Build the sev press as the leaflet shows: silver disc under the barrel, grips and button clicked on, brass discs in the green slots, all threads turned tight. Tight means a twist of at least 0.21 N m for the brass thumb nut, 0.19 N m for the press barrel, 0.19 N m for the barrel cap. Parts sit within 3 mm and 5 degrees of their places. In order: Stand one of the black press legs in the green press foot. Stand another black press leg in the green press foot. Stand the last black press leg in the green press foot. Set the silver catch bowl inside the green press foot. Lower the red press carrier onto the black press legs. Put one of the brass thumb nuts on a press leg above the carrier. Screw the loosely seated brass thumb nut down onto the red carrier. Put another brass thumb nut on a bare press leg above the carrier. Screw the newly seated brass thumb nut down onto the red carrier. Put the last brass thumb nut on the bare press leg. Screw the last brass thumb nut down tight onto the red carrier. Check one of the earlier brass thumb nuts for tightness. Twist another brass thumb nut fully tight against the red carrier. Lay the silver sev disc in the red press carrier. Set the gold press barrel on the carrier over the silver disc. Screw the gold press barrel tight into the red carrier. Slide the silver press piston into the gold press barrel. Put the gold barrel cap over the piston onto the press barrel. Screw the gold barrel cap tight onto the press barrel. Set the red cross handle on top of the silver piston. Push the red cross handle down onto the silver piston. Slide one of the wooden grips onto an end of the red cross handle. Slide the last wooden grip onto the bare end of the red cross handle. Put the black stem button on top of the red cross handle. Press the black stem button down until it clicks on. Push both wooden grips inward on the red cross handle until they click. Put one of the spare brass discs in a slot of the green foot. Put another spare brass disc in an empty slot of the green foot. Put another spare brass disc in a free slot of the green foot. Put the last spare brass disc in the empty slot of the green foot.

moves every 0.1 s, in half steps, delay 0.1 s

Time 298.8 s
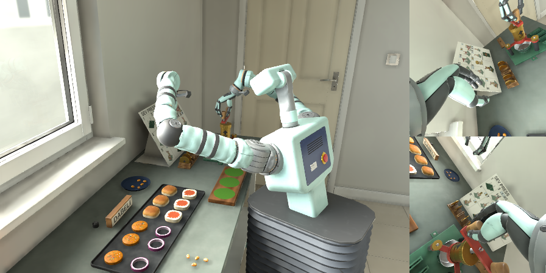C521 R527624639499600498400499500014t513524604i519550606m503551605e607608678 L469613594500600501507501400029t513482605i518440606m503439605e477596503

R501508499
R503500497
hold
hold
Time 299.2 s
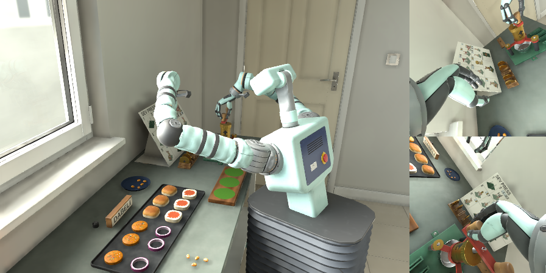C521 R527626639499600498400499500014t513524604i519550606m503551605e608609678 L469613594500600501507501400029t513482605i518440606m503439605e477596503

Rt502509497i499493497
Rt501504499i499497499m500499500
Rt500499500i500501500m500501500
hold
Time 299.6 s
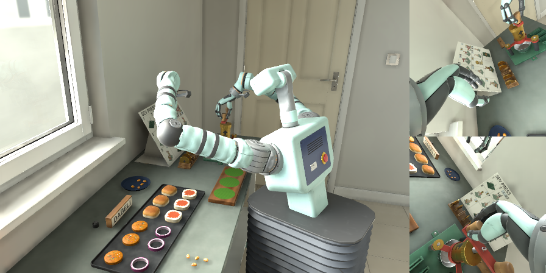C521 R527626639499600498400499500016t513523604i518551606m503552605e608609678 L469613594500600501507501400029t513482605i518440606m503439605e477596503

Rt500499500i500502500m500502500
Rt500498500i500502500m500503500
Rt500496500i500504500m500504500
Rt500493500i500510500m500508500
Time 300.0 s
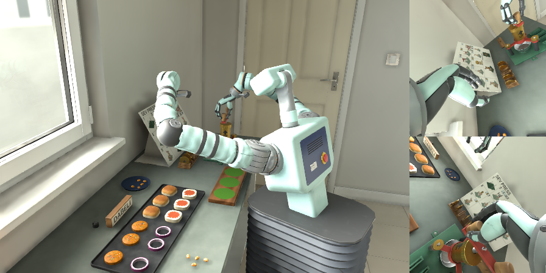C521 R527626639499600498400499500021t512520604i519553606m503555605e608609678 L469613594500600501507501400029t513482605i518440606m503439605e477596503

Rt500496500
Ri499506500
hold
hold
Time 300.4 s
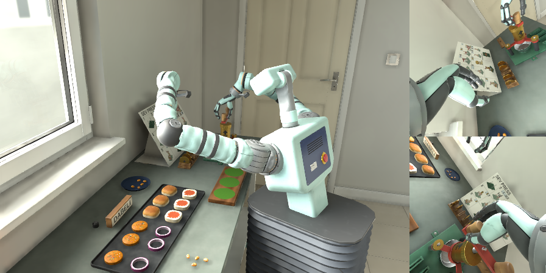C521 R527626639499600498400499500033t512516604i518562606m503562605e608609678 L469613594500600501507501400029t513482605i518440606m503439605e477596503

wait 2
R501478499 L497502489500492500500t500502499i500497499m500498500
R503458500 L489510479500484500500
R509450508 L482516467500476500500t500502500i500498500
R516454524 L476522455500468500500
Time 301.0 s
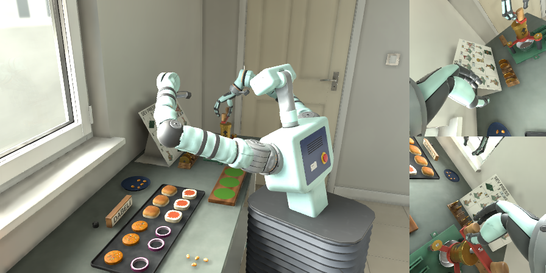C521 R527622639499600498400499500033t512516604i518562606m503562605e608607678 L468614592500600500513500401032t513483604i518438605m503438605e477597500

R528468546 L472526451500464500500
R540484568503500500500 L470526450500464500500
R549492582 L472526451500462500500
R553494589 L472528451500462500500
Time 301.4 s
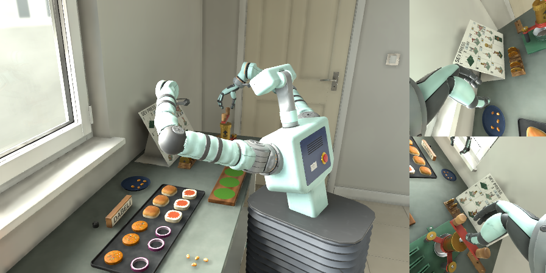C521 R533615651499600499400499500033t512516604i518562606m503562605e619606679 L460621580500600501542501409034t513484605i518438606m503438605e481599487

R554494592 L472528451499462501500
R552494590 L470528450499462501500
R552494588 L469528449499462499500
R552494588 L470526450499462499500
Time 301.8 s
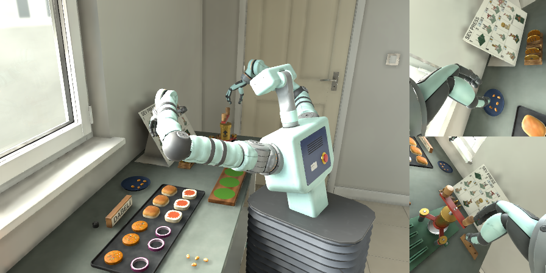C521 R544614668498600499400498500033t512516604i518562606m503562605e631607678 L454627571500600501563501423034t513484605i518438606m503438605e484600481

R553494589503500497500 L470526450500462500500
R553494589 L470528450500462500500
R552494588 L470528450499462501500
R551494589 L470528450499464501500
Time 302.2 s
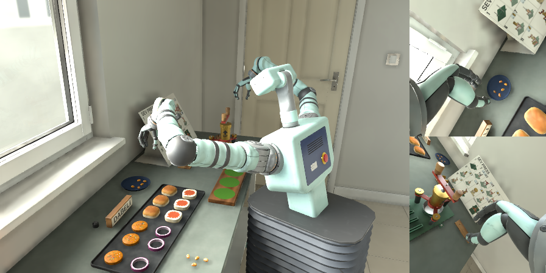C521 R557613690499600499400499500033t512516604i518562606m503562605e641608677 L446635559500600501585500447034t513484605i518438606m503438605e488601474

R548494581 L470528450500464500500
R542496570503502500500 L469528449500462500500
R530496550 L470528450500462500500
R519496529 L470528450499462501500
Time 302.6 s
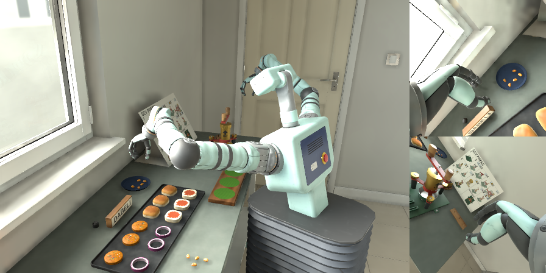C521 R566613706499600500400499500033t512516604i518562606m503562605e642608676 L440641549500600501595500470034t513484605i518438606m503438605e489601471

R509496511501500499500 L469526449499462501500
L469526449500462500500
L472528448499462499500
R501498499 L472528448499462499500
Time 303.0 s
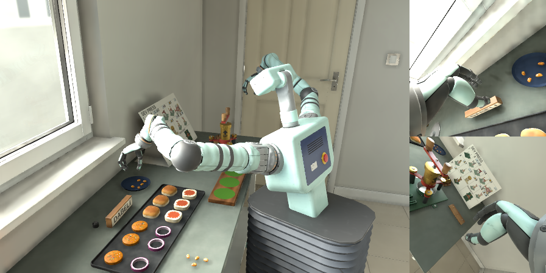C521 R568613710500600500400500500033t512516604i518562606m503562605e641608676 L432648537500600501600500503034t513484605i518438606m503438605e490603470

L470528450500462500500
L469528451499464501500
L470528450499464501500
L470528450499462501500
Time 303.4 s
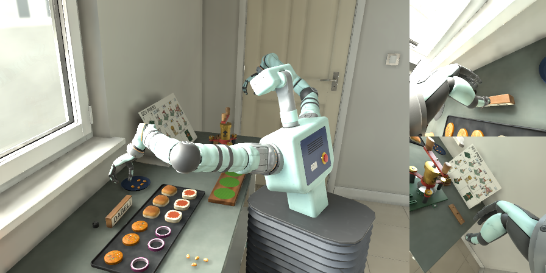C521 R568613710500600500400500500033t512516604i518562606m503562605e641608676 L425655526500600500595500531034t513484605i518438606m503438605e489604471

L470528450500462500500
L470528450500462500500
L470526450499462501500
L470526450499462501500
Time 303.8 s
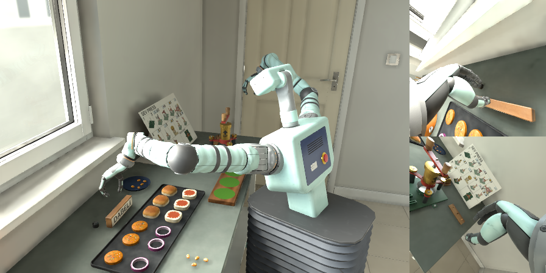C521 R568613710500600500400500500033t512516604i518562606m503562605e641608676 L418662515501600500582499557034t513484605i518438606m503438605e487606473

L470528450500462500500e481510523
L470528450500464500500e481506526
L473524453499466501500e481510526
L478520460499470501500e482518522
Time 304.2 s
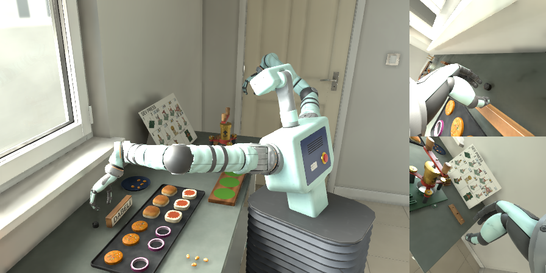C521 R568613710500600500400500500033t512516604i518562606m503562605e641608676 L411669505501600500563499578034t513484605i518438606m503438605e483608478

L484514471499478501500e485516519
L490508482499486501500
L497502492
hold
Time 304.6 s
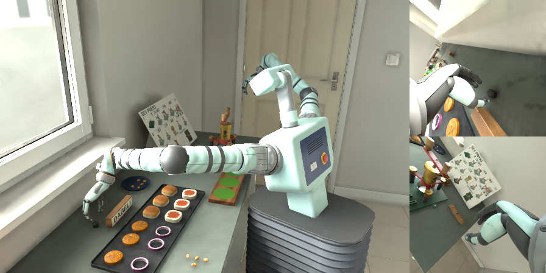C521 R568613710500600500400500500033t512516604i518562606m503562605e641608676 L407672499500600500550500586034t513484605i518438606m503438605e481610480

L503496500
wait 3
L503496500
L503496503
hold
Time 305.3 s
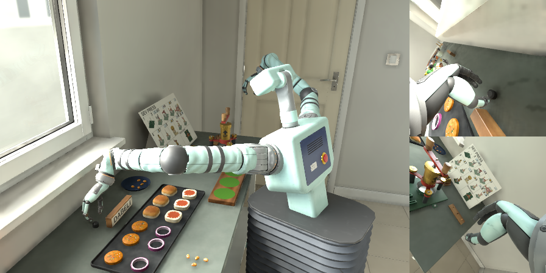C521 R568613710500600500400500500033t512516604i518562606m503562605e641608676 L407672499500600500551500586034t513484605i518438606m503438605e481610480

hold
hold
L500508497501498501500
L500522497
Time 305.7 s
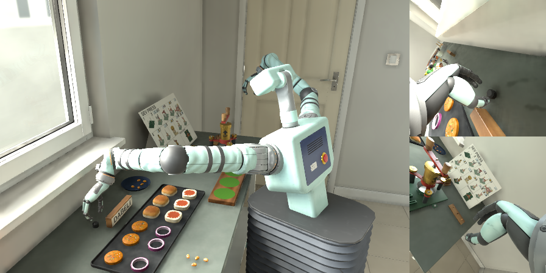C521 R568613710500600500400500500033t512516604i518562606m503562605e641608676 L407672499500600500551500586034t513484605i518438606m503438605e481610480

L500534497
L500538497
L501528499
L503516500
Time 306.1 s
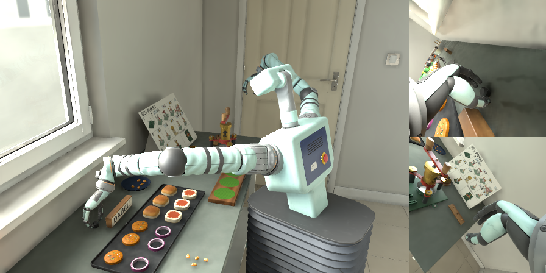C521 R568613710500600500400500500033t512516604i518562606m503562605e641608676 L406680499500600500550500587034t513484605i518438606m503438605e480612481

L503506500
hold
hold
Lt500496500i500504500m500502501
Lt500494500i500506500m500504501
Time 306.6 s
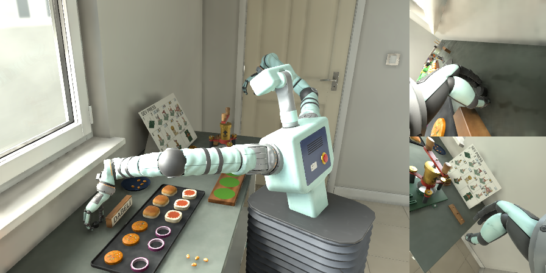C521 R568613710500600500400500500033t512516604i518562606m503562605e641608676 L407682499500600500550500587034t513484605i518438606m503438605e479613482

L501496499t500494500i500506500m500505500
Lt500495500i500506500m500506500
Lt500495500i500506500m500506500
Lt500496500i500506500m500506500
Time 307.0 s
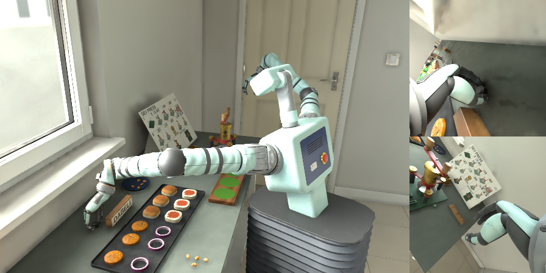C521 R568613710500600500400500500033t512516604i518562606m503562605e641608676 L407682499500600500550500587020t513477605i518445606m503444606e479613482

Lt500501500i500502500m500506500
Lm500506499
Lt500493498i500505498m500501499
Lt501485496i499509497m500501498
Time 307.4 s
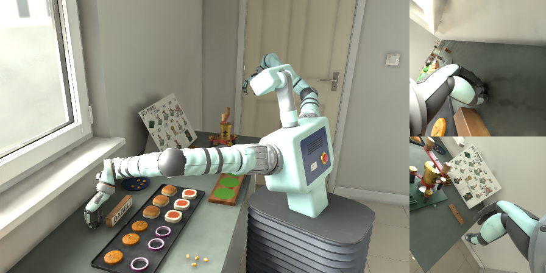C521 R568613710500600500400500500033t512516604i518562606m503562605e641608676 L407682499500600500550500587017t513478605i518448606m503449606e479613482

Lt501484496m500501499
Li499508498m500503499
Lt502488497m501504499
Li500510497m501505498
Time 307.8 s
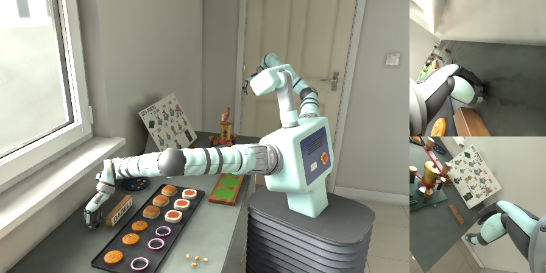C521 R568613710500600500400500500033t512516604i518562606m503562605e641608676 L407682499500600500550500587014t512474604i518448606m503447606e479613482

hold
L501494499
L503476500
L507458504501502499500
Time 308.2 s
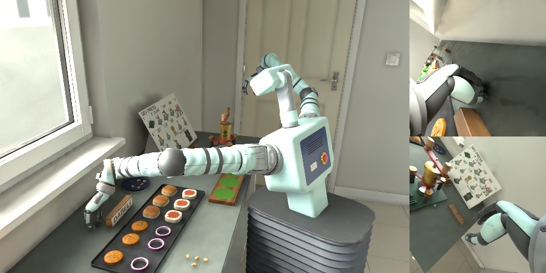C521 R568613710500600500400500500033t512516604i518562606m503562605e641608676 L406680499500600500550500587014t513475605i518449606m504448605e480613481

L519448521501508499500
L534444540500516500500
L547446558500522500500t502487496
L559450572500528500500t502485495i499510496m500505498
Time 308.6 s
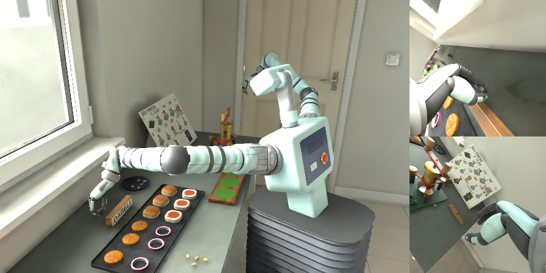C521 R568613710500600500400500500033t512516604i518562606m503562605e641608676 L413669507500600500559500581014t513475605i518449606m504448605e483608478

L564456577500530500500t502484495i499511496m500506498
L566462582501532499500t502483495i499512496
L567464583501532499500
L567464583501532499500
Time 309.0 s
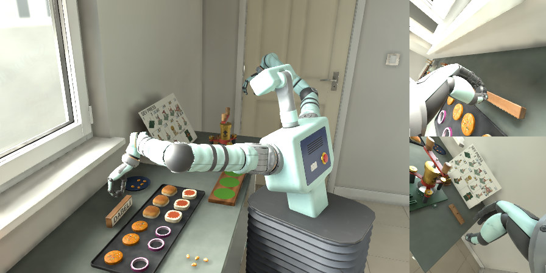C521 R568613710500600500400500500033t512516604i518562606m503562605e641608677 L425662523499600500575500567013t513475604i519449606m504448605e485606476

L567464583500532497500
L566466582500532497500e487488526
L567466583501532499500
L567464583501532499500
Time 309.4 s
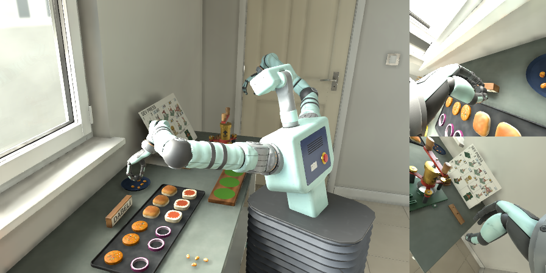C521 R568613710500600500400500500033t512516604i518562606m503562605e641608676 L440654540500600500588500547013t512475605i519450606m504448606e484604479

L567464583501534499500
L566464582501534499500
L566466582501532499500
L566466582500532500500
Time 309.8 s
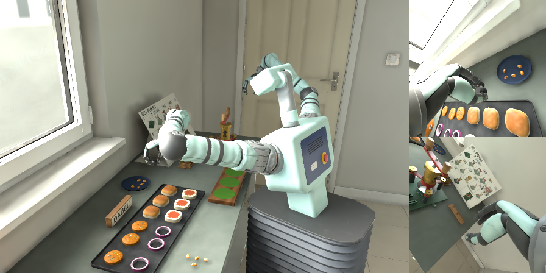C521 R568613710500600500400500500033t512516604i518562606m503562605e641608676 L456646561500600500598500520013t512475605i519450606m504448606e479601490

L567464580499532499500
L567464580500532497500t503483494
L567464580501532499500
L567464580501532499500
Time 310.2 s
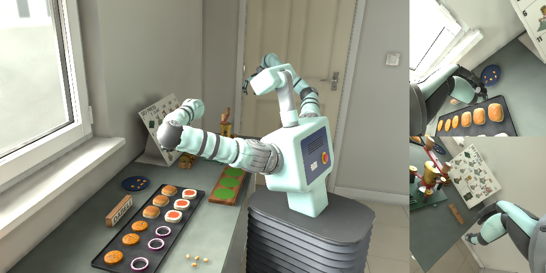C521 R568613710500600500400500500033t512516604i518562606m503562605e641608676 L471639579500600500600500496013t513474604i519450606m504448606e476596505

L565464580501532499500
L565464580501532499500
L566464579503532500500
L566466579503532500500
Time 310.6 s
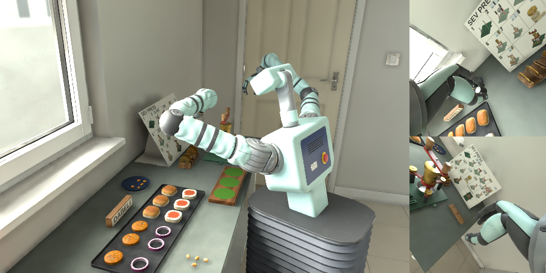C521 R568613711500600500400500500033t512516604i518562606m503562605e641608676 L486631597500600500596500472013t513474604i519449606m504448606e477592522

L566464579501532499500
L564464577501532499500
L564464577503532500500
L563464579503532500500e524508580
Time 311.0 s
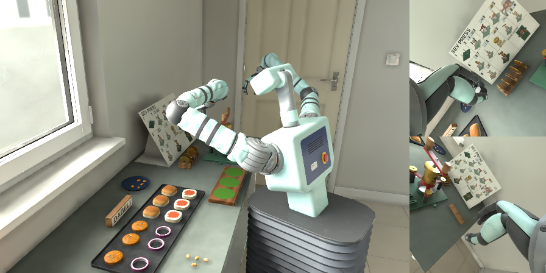C521 R568613711500600500400500500033t512516604i518562606m503562605e641608676 L500624615501600499586499450013t513474604i519449606m504448606e482589539

L563464579501532501500e526516583
L563466579500532500500t504484494i498512495
L564464577501532499500
L563466576503532500500
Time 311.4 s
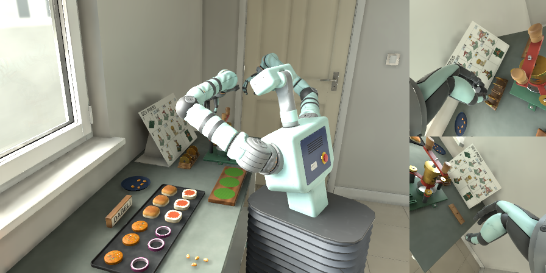C521 R568613711500600500400500500033t512516604i518562606m503562605e641608676 L515617633500600498572499430013t514475604i518449606m504448605e490590556

L556478569503530500500
L548496559503526500500
R498496496 L541518553503522500500t501484495e525542549
L535534547503518500500e521550545
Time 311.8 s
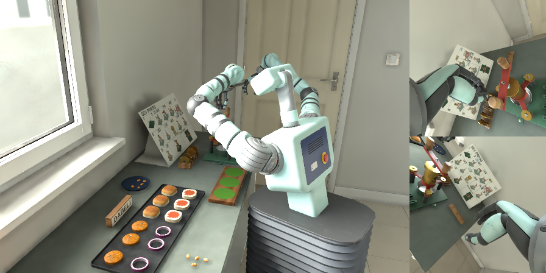C521 R568613710500600500400500500033t512516604i518562606m503562605e641608676 L527616647500600499556499417013t515475604i518449605m503449605e499594569

L526532533503514500500
L518520519501510499500
L510508507
hold
